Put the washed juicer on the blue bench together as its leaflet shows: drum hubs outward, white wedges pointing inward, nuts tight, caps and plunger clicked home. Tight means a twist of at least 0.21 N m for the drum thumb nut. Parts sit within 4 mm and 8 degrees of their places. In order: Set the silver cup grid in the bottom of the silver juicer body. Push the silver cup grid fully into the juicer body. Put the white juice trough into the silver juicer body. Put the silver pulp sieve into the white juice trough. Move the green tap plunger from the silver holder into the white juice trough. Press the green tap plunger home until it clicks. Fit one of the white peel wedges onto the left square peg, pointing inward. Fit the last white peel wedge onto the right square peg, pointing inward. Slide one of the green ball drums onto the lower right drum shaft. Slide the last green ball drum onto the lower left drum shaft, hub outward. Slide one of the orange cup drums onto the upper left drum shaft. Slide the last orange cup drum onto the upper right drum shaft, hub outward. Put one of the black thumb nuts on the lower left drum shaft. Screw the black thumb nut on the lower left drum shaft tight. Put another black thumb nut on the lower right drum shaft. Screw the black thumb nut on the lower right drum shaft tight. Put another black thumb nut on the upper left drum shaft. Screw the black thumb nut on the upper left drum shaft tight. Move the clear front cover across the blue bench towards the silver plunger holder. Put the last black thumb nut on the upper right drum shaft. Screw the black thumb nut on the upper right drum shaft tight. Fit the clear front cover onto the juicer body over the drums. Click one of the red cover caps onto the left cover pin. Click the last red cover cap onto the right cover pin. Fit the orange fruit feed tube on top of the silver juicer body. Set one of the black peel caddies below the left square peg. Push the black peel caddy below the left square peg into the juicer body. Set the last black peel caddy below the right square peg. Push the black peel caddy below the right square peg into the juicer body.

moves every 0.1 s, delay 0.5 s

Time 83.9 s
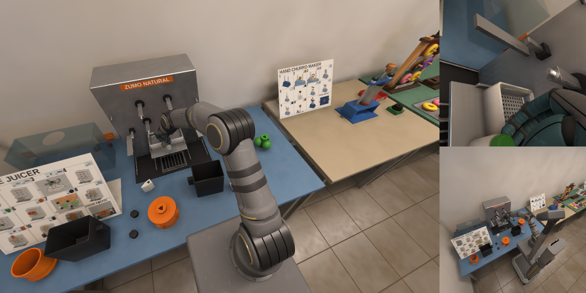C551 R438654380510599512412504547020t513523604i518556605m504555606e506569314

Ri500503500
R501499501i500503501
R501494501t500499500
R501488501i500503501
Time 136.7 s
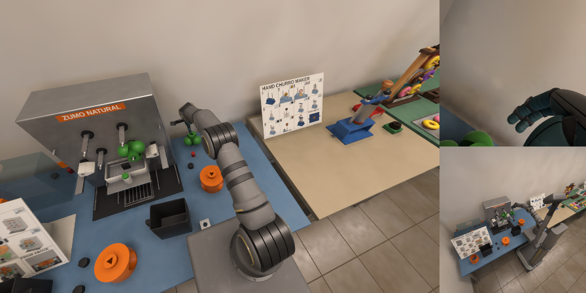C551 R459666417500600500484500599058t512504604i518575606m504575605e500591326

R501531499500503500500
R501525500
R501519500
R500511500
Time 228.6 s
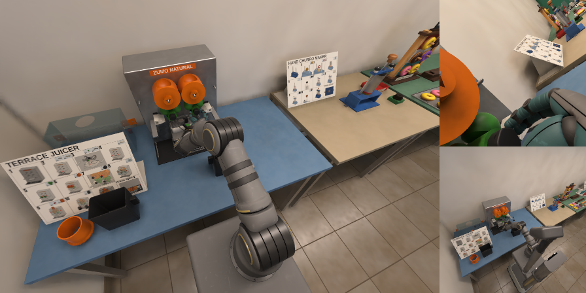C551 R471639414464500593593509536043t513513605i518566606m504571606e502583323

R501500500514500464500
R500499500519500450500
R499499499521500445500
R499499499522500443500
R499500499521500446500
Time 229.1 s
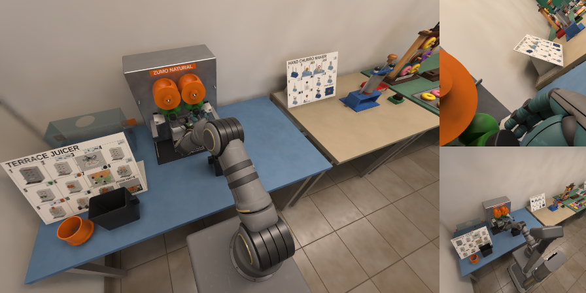C551 R472639415464500593593509536041t513513605i518566606m503566605e502583324

R499500499516500461500
hold
hold
hold
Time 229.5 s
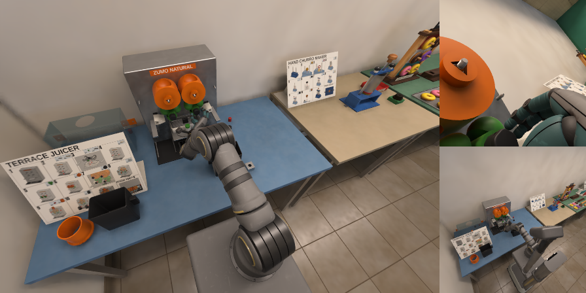C551 R472639415464501593586460533041t513513605i518565606m503566605e496591324

R501499500500500499500
hold
hold
hold
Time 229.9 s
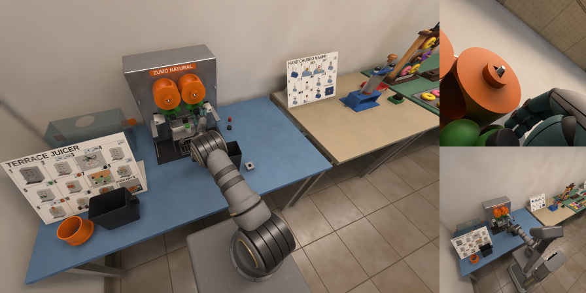C551 R472639415464500593555419521041t513513605i518565606m503566605e492598324

hold
Rt500503500i500496500m500497500
Rt500505500i500494500m500495500
Rt500505500i500494500m500495500
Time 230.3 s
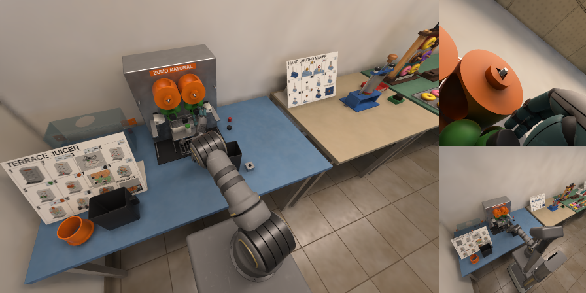C551 R471639415464500593553418520041t513513605i518565606m503566605e492598324

Rt500505500i500494500m500495500
Rt500505500i500493500m500495500
Rt500505500i500499500m500495500
Rt500500499m500495500
Rt500503499i500495499m500499500
Rt500510498i499489498m500498499
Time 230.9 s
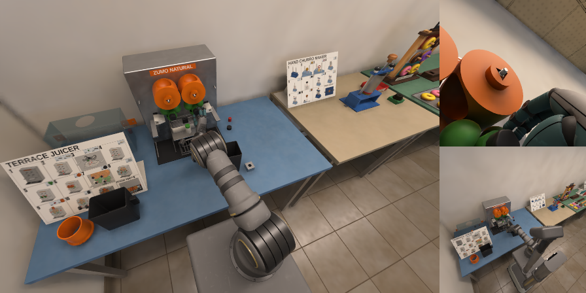C551 R471639415464500593553418520032t513516605i518560606m503562605e492598324

Rt501519496i499485496m500495498
R501501501498500504500t502523493i499483494m501493497
R502501501491500523500
R502501501483500544500t502519495i499485496m500494498
R502501501477500560500t502521494i499484495
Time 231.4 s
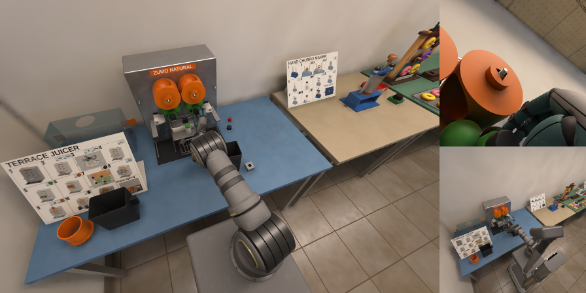C551 R471639415464500593553418520027t513518605i518558606m503557606e492598324

R502501501474500567500t501518495i499485496m500495498
R501501501474500570500t500520494i498484495m501495498
R501501500473500571500t500521493m501495498
R501501500473500571500
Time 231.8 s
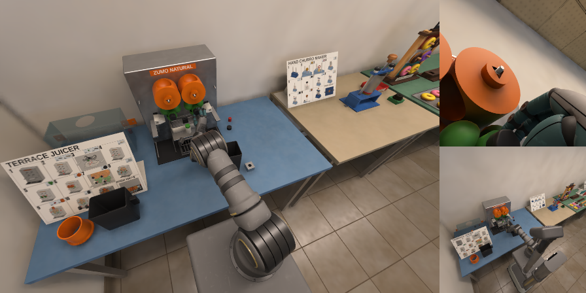C551 R472639415464500593563426524024t513521604i519557606m504557605e493597325

R501501500473499571500
R501501500473499571500e549470493
R501501500473499571500
R500501500472499570500
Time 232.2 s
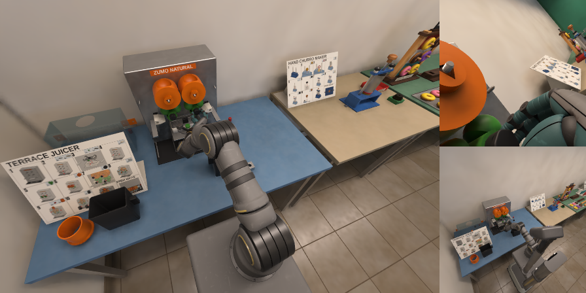C551 R472639415464500593593497536024t514520605i519556606m504556605e500587325

R500500500472499570500
R500501499472499570500
R500502499473499571500
R500501499473499571500
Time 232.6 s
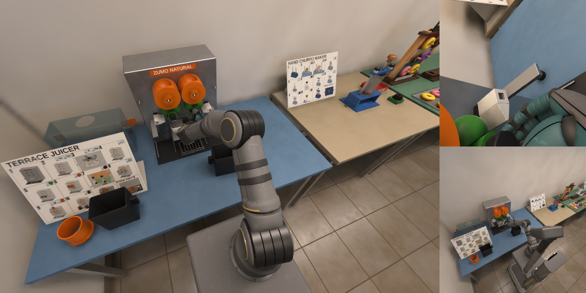C551 R472639415464499593562574524024t513519605i518555606m504555604e513575322

R501499500474499568500i500489496m500498499
R502497500482500549500
R502497500491500528500t505526493i500491497m500499500
R502498500
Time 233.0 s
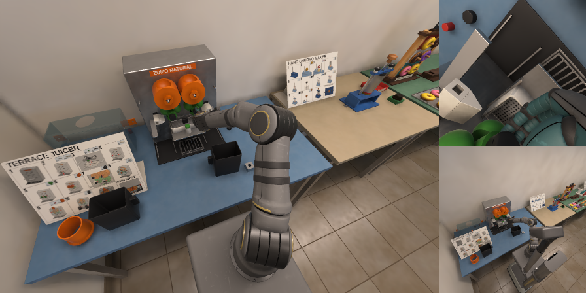C551 R471640415465500594489599496024t512518605i518555605m504555604e530572321

Rt506523493i498488496m500495499
hold
hold
R500500499492500522500
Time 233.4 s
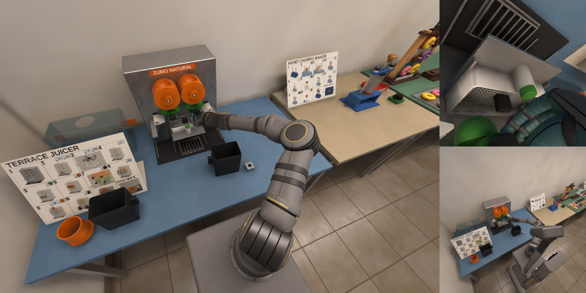C551 R471640415465501593430566473024t510518604i519554605m504556604e553589325

R500500499483500544500
R501500500477500561500
R501499500477501563500
R502499500483501547500t506522494i499486496
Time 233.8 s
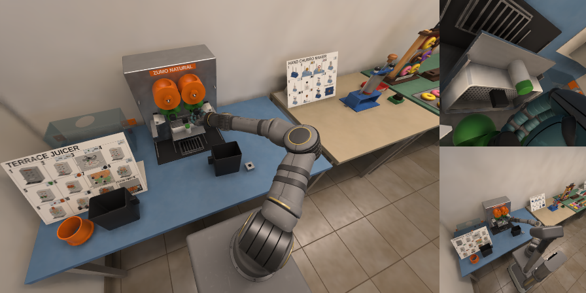C551 R471639415464500593427562472024t511520604i518556606m504557605e557593325

R502499500491501527500
Rt509522494m499493498
hold
hold
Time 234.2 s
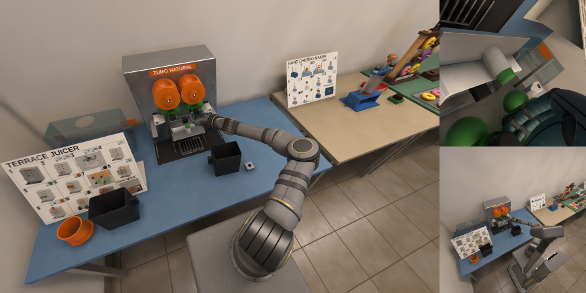C551 R471640415464501593408517464024t511520604i518556606m504557605e562606325

Rt510521493i499484494
Rt505511498i499492498m500497499
Rt499500500i499500500m501500500
Rt499499500i500501500m500501500
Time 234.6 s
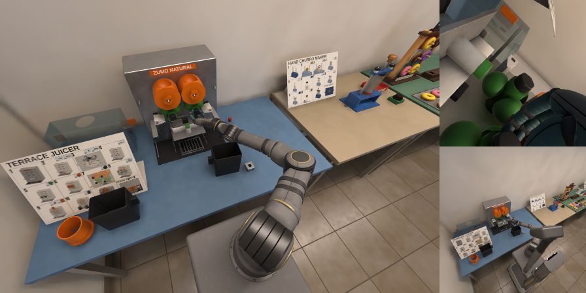C551 R471639415464500593408484464024t510521604i518557606m503558605e564620324

Rt500499500i500501500m500502500
Rt501498500i500501500m500502500
Rt501497500i500502500m500502500
Rt502494500i499507499m500507500
Ri499507499m501507500
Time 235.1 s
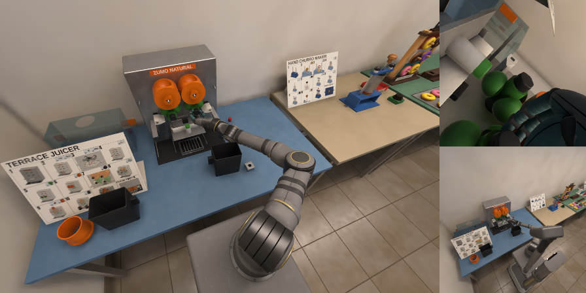C551 R471639415464500593408483464026t509520605i518558606m503558605e563620324

Rt502497500i500503499m501503500
Rm501499500
R500500500504500489500t501500500
R500500500511500470500i500499500
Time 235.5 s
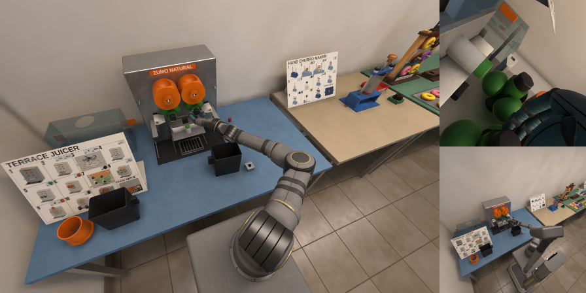C551 R471639415464500593408483465031t510517605i518561606m503561606e564621324

R500500500518500452500
R500500500522500441500
R500500500524500436500
R500500500524500435500
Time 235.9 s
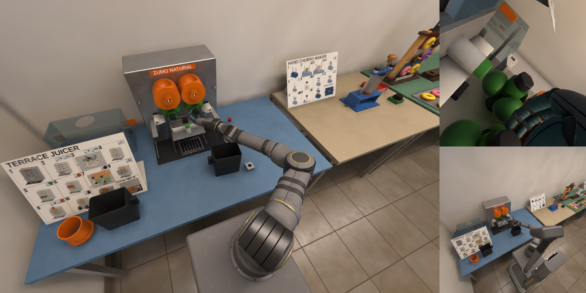C551 R471639415464500593408483465039t512514605i518566605m504565606e564621324

R501499500524500435500
R502498501524500436500
R502496501525501436500t500501500
R501494501525501436500t499502500
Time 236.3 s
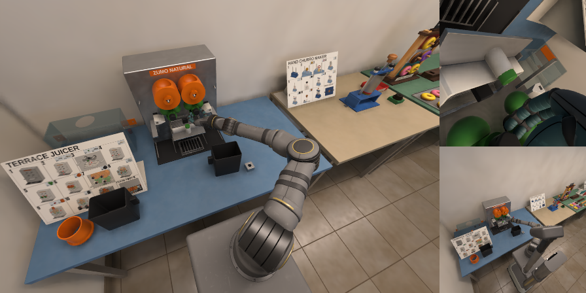C551 R471640415464500593414538467038t512514605i518565605m504565606e562607325

R500494500525501436500t498503499
R501495500524501436500
R501497499524502435500t500501500
R501499499524502435500
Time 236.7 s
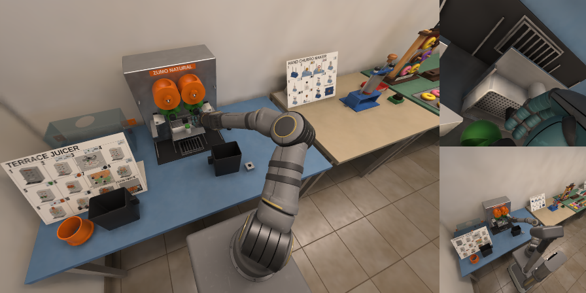C551 R471641415463501593465593486040t514512605i518565605m504565606e546581324

R499500499524501435500
R499501499524501435500
R499501499525501436500
R499501499525501436500
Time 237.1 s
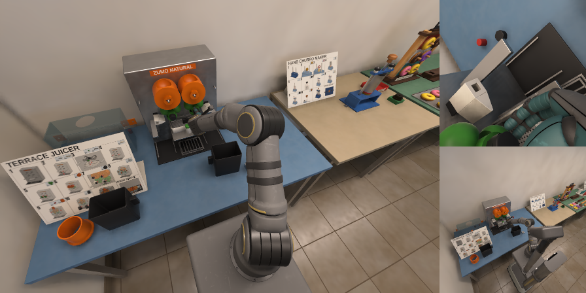C551 R472639415463500593535592515037t513515604i518565605m504565606e523571320

R499501499525500435500
R499501499525500435500
R499502499521500446500
R499502499514500466500
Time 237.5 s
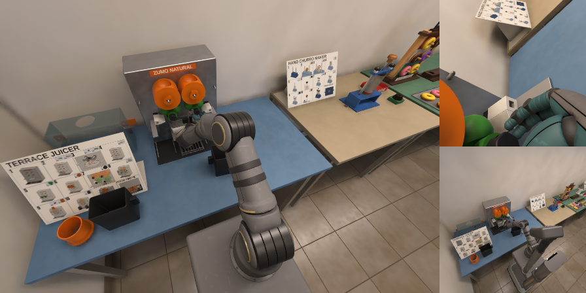C551 R472639415464501593586538533038t513514604i518565605m504565606e508577322

hold
R500502499
hold
R501501500
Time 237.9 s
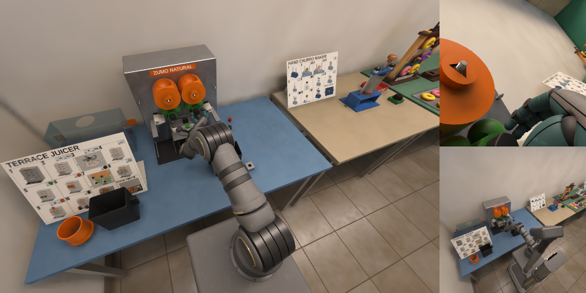C551 R472638415464501593586462533038t513514605i518565605m504565606e497588323

hold
hold
Rt500505500i500495500m500494500
hold
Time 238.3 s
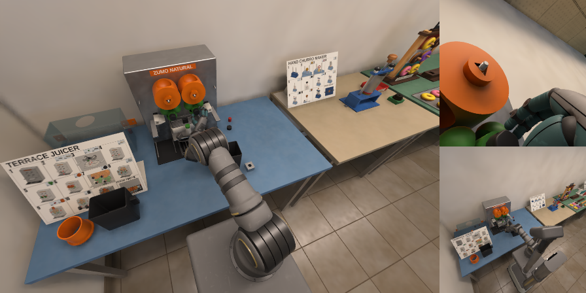C551 R472639415464500593576442529038t513514605i518565605m504565606e493594324

Rt500505500i500495500m500494500
Rt500501500i500495500m500494500
Rt500499500i500496500m500494500
Rt500501500i499500500m500499500
Rt500509498i499497499m500498498
Rt501518496i500492498m500496498
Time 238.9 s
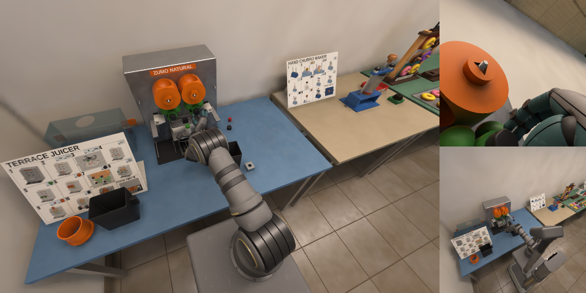C551 R472639415464500593576442529031t513517605i518561605m504560606e493594324

Rt501522494i500488497m500493497
Rt501520494
R501499500497500508500t501520494i499487496m500492497
R502499500491500523500
R502500500486500537500
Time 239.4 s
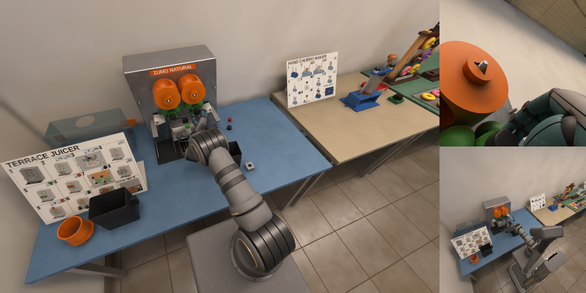C551 R472639415464500593576442529026t513519604i517558605m504556605e493594324

R502500500483500545500t503520494
R502500500485500540500
R502501500490500526500t509520494i499489497
hold
Rt513521494
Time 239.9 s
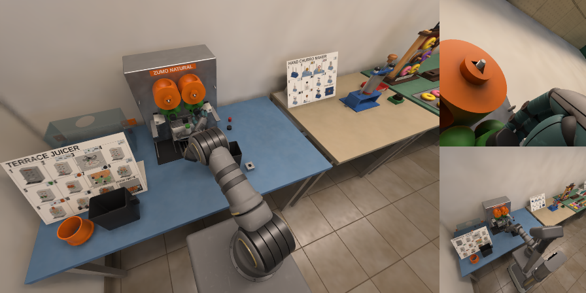C551 R472639415464500593581450531023t512521604i518557605m503556605e494593324

R501501499
Rt515521494
Rt512516496i498492498m500494498
R501500500t504505499i499497499m500498499
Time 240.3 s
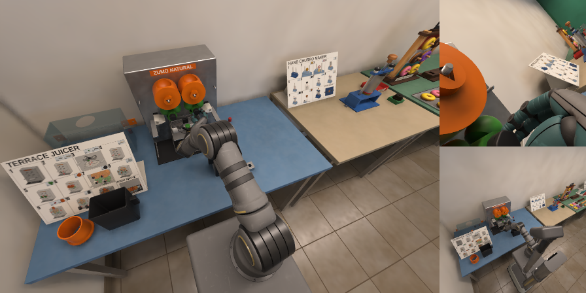C551 R472639415464499593593492536022t505521604i519555605m503556605e499586323

R501500501499500501500t499500500i500501500m500501500
Rt500499500i500501500m500501500
Rt500499500i500502500m500502500
Rt501498500i500502500m500503500
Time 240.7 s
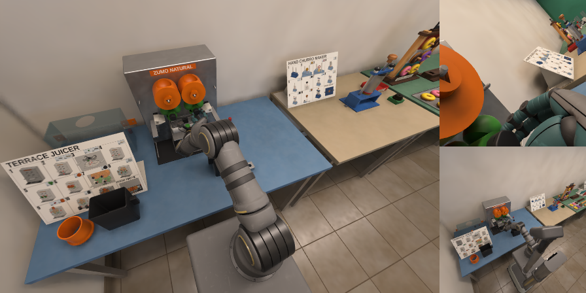C551 R472639415464499593593496536022t506521604i519555605m503556605e499585323

Rt502495500i500506500m500506500
Rt506491500i499509500m500508500
Rt506494500i499507500
Rt505498500i499504500
R501499500i499501500
